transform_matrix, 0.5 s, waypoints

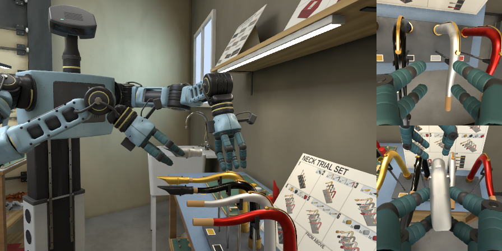R 583 -19 299, 49 61 -62, 78 -63 0, 18, tips 18 -16 130, 19 18 130, -19 5 125, -19 -5 125. L 675 112 272, 28 -5 -96, 74 -63 24, 34, tips 19 25 132, 19 -25 131, -19 -25 131, -19 25 131. Base. Camera 1062 -534 427, -64 76 -7, 76 64 1
right matrix: 0.386 0.779 0.494 0.583 0.479 -0.627 0.615 -0.019 0.788 -0.001 -0.615 0.299; gripper: 0.018; thumb: 0.018 -0.016 0.130; index: 0.019 0.018 0.130; middle: -0.019 0.005 0.125; ring: -0.019 -0.005 0.125
left matrix: 0.618 0.736 0.275 0.675 0.774 -0.631 -0.052 0.112 0.136 0.245 -0.960 0.272; gripper: 0.034; thumb: 0.019 0.025 0.132; index: 0.019 -0.025 0.131; middle: -0.019 -0.025 0.131; ring: -0.019 0.025 0.131
base: 0.000 0.000 0.000

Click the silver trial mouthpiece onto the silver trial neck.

right matrix: 0.386 0.779 0.494 0.583 0.481 -0.627 0.613 -0.017 0.787 0.001 -0.617 0.299; gripper: 0.003; thumb: 0.018 0.014 0.113; index: 0.019 -0.029 0.092; middle: -0.019 -0.026 0.100; ring: -0.019 0.025 0.100
left matrix: 0.618 0.736 0.276 0.675 0.774 -0.630 -0.054 0.114 0.134 0.247 -0.960 0.272; thumb: 0.019 0.025 0.131
base: 0.000 -0.019 -0.058
